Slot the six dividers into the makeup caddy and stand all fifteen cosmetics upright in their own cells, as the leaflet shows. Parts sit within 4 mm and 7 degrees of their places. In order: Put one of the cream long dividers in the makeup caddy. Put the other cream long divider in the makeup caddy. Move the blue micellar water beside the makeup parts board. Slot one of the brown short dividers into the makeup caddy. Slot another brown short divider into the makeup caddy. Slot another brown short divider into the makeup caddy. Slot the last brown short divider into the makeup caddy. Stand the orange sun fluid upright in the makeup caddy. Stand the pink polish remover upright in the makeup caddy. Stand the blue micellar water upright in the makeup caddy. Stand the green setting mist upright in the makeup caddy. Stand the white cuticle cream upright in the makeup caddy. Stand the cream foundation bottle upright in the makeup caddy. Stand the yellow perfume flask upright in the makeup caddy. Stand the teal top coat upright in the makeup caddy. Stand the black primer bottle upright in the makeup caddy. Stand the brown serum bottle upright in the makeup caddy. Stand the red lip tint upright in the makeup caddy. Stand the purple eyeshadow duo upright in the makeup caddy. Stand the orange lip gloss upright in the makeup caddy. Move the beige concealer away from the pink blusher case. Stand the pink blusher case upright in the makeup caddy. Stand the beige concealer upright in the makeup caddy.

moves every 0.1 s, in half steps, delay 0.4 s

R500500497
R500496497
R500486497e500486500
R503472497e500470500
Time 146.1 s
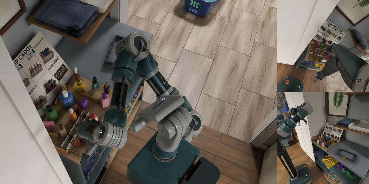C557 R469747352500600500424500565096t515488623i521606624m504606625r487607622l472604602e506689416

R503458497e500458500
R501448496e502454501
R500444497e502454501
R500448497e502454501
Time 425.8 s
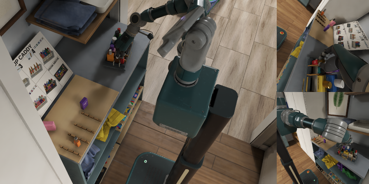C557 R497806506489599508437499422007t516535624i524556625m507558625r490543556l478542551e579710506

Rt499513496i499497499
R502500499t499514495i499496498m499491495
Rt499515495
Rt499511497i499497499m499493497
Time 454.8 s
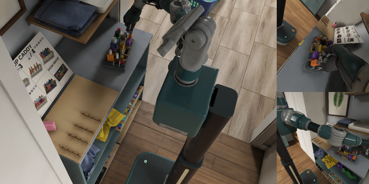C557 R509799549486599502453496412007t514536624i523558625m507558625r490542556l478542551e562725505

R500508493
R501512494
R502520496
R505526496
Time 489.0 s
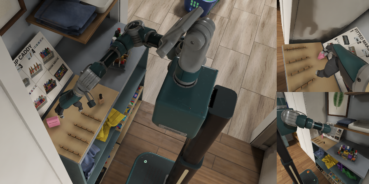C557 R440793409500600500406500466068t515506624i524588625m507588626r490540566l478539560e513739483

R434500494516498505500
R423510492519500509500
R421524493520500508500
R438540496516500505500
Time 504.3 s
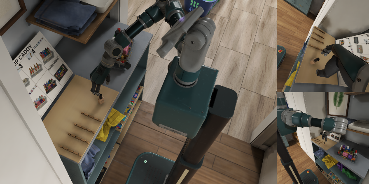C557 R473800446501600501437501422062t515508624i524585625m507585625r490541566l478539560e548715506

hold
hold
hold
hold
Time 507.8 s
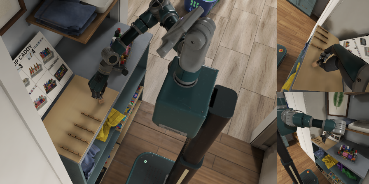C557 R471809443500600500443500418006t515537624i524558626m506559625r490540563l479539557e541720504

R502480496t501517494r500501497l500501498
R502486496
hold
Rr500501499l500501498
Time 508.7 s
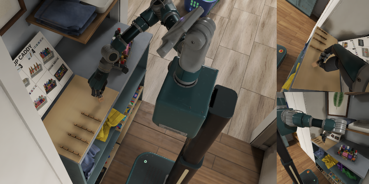C557 R471805443500600500443500418006t515537624i524558625m506558625r490541557l478541552e542718504

R515428507500514500500e538464512
R526430516500524500500e557462513
R535440524500532500500
R538458529500536500500
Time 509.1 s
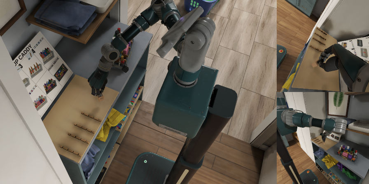C557 R471800444500600501442501419006t515537624i524558625m506559625r490543556l478542551e545715505

R537472530500538500500
R536486529500538500500
R536492529500538500500
R534496530500538500500
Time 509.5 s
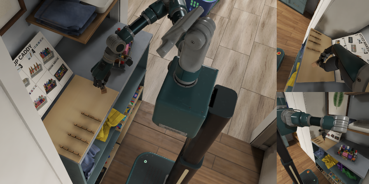C557 R477787448500600500428500431006t515537624i524558625m506559625r490543556l478542551e558709508

R534498530500538500500
R532500531500538500500
R531500532500538500500
R528500532500536500500
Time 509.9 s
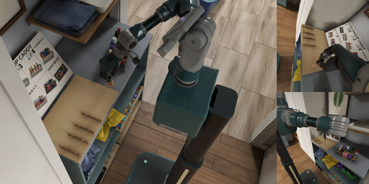C557 R483784454500600500413500450006t515537624i524558625m506559625r490543556l478542551e569708508

R526498533501536502500
R525498534501538502500
R525500534500538500500
R521500536500538500500
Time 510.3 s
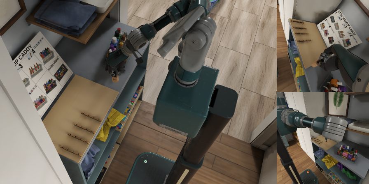C557 R490784462499600500403499476006t515537624i524558625m506559625r490543556l478542551e580707506

R519500536500538500500
R517500537501538502500
R515498538501538502500
R514498539500538500500
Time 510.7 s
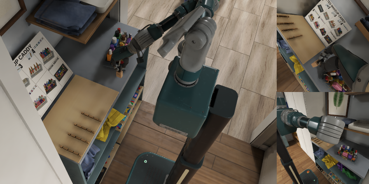C557 R495784469499600500400499503006t515537624i524558625m506559625r490543556l478542551e588706504

R511498539502538499500
R509500540503538500500
R507500540501536502500
R506498543500536500500t500517494
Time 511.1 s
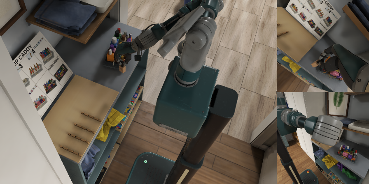C557 R498784479498600501406498533006t515537624i524558625m506559625r490543556l478542551e593704502

R505498544502538499500
R502498543503538500500
R499498543501538502500
R500498544500538500500
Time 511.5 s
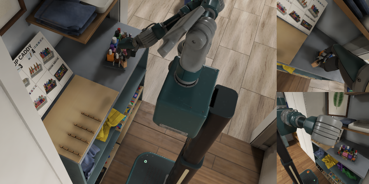C557 R500784487498600502416497555006t515537624i524558625m506559625r490543556l478542551e593704502

R498498546502538499500
R497498544503538500500
R497500544503538500500
R498500541500534500500
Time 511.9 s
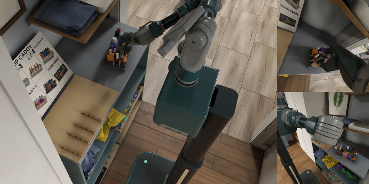C557 R500784497498600503434497575006t514537624i524558625m506559625r490543556l478542551e590705503

R497502537500530500500
R499512526502522499500
R499522513502514499500
R501518504
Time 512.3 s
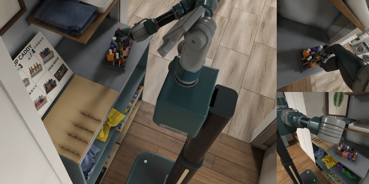C557 R500784508499600504460496592006t514537624i524558625m506559625r490543556l478542551e584707505

hold
hold
hold
Rm500491496
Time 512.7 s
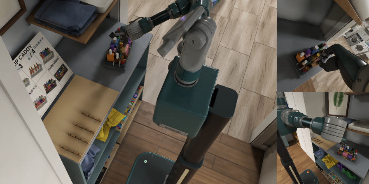C557 R499787513500600504473496596006t514537624i524558625m506559625r490543556l478542551e581708506

hold
hold
R501504494500506500500
R501512494502510499500
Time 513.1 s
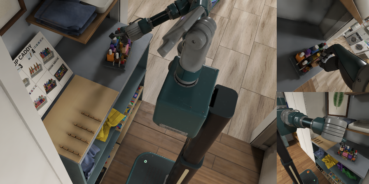C557 R499788513500600504474496596006t514537624i524558625m506559625r490543556l478542551e581708506

R501530494502508499500
R499544496
R502540496
R503526498
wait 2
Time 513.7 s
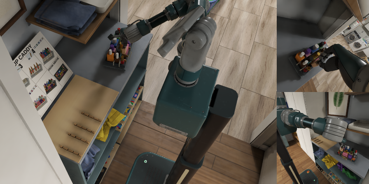C557 R499792513501600505478495598006t514537624i524558625m506559625r490543556l478542551e577710506

R500498497
hold
Rt502516494m500491495
hold
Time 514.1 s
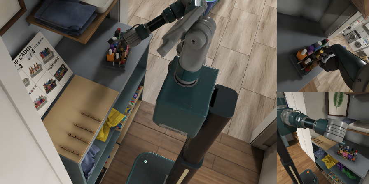C557 R500797513501600505478495598006t514537624i524557625m506559625r490543556l478542551e575711506

hold
hold
hold
R499500496
R499504496
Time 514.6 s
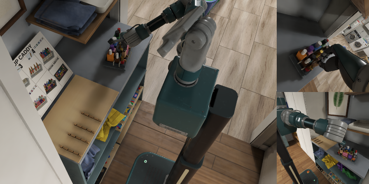C557 R499797513500600505478495597007t515537624i524557625m507558625r490543556l478542551e575711506

R500508497
R502510496
R502510496
R500508497
R500504497
R499504498
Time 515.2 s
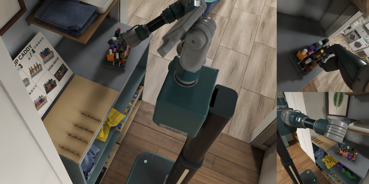C557 R499798513501600505478495598007t515537624i524557625m507558625r490543556l478542551e575712506

R499504498
R498506497
R499506498
R499508498
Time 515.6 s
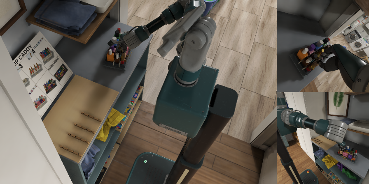C557 R499800513500600505478495597007t515537624i524557625m507558625r490543556l478542551e574713507

R500512497
R502522496
R502530496
R502524496
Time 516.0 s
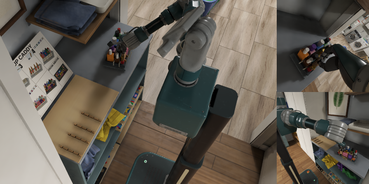C557 R499802513501600505478495598007t515537624i524557625m507558625r490543556l478542551e573713507

R503514498
hold
hold
hold
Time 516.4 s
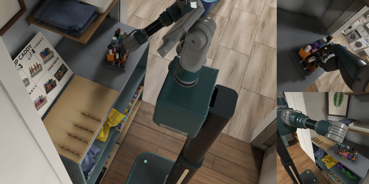C557 R499807513501600505478495597007t515537624i524557625m507558625r490543556l478542551e571715507

Rt501509497i499496498m499495498
R500498497t500499500i500499500m500499500
Ri500501500m500501500
R500494497t500498500i500502500m501502500
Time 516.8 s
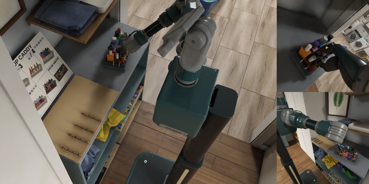C557 R499808513500600505478495597007t515537624i524557625m507559625r490543556l478542551e571716507

R503480498i500502500m500503500
R506462498t500498500i500503500m500503500
R516442501t500497500i500503500m500503500
R529432506502500499500i500502500m500501500r500499502l500499501
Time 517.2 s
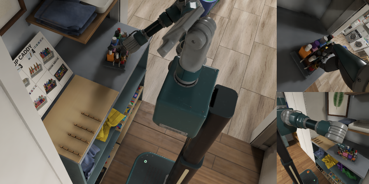C557 R499808513501600505478495597010t515534625i524559625m507560625r490543556l478542551e571715507

R555434514r500498504l500499504
R577444521r500499503l501498506
R593464526500498500500r500499506l500500504
R599480527l500500502
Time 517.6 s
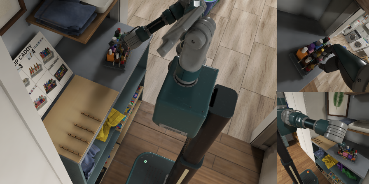C557 R501799513500600505478495597016t515532625i524562625m507563625r490543556l478542551e575713506

R602492528r500500504l500500502e593462455
R599498527r500500502
R591500523r500500502
R580500521l501500501
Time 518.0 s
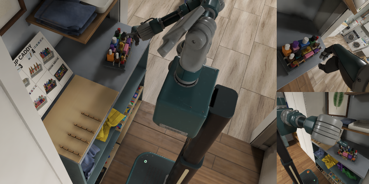C557 R517789518501600505478495597017t515531624i524562625m507563625r490541561l478540556e593704502

R559498517r500500502l501500501
R541498512
R521500505l500500501
Rl500499501
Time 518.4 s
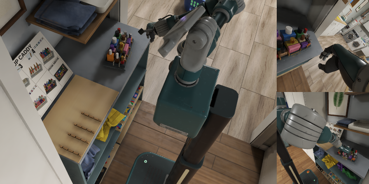C557 R537789524501600505477495597017t515531624i524562625m507563625r490541565l478540558e610696493

hold
hold
R499498498
hold
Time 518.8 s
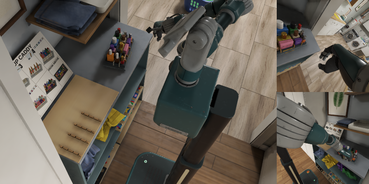C557 R545789526501600505477495597017t515531624i524562625m507563625r490541566l478540559e616692488

hold
hold
hold
hold
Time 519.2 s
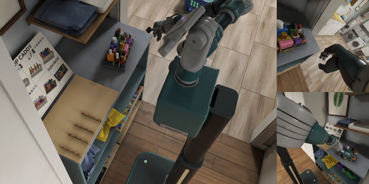C557 R544789527501600505477495597017t515531624i524562625m507563625r490541566l478539559e616692488

hold
hold
hold
hold
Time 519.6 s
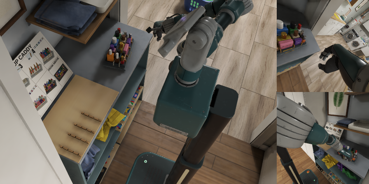C557 R545789527501600505477495597017t515531624i524562625m507563625r490541566l478539559e616692488

done
